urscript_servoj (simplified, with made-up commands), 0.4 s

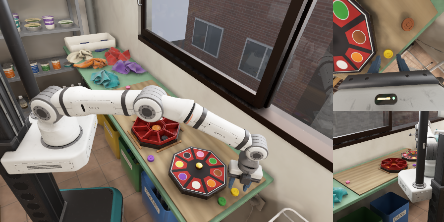R joints 19 71 39 0 69 -91, 770 -247 881, 0 0 -100, 95 -31 0, 45. Torso joints 538. Base. Camera 397 -691 1601, 12 79 -61, 99 -10 6
servoj([0.3365, 1.2476, 0.6845, 0.0038, 1.2066, -1.5965])
rq_move(150)
set_torso([0.538])
set_base([0.000, 0.000, 0.0000])

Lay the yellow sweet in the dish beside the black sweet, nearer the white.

servoj([0.3363, 1.2931, 0.6711, 0.0037, 1.1755, -1.5964])
rq_move(185)
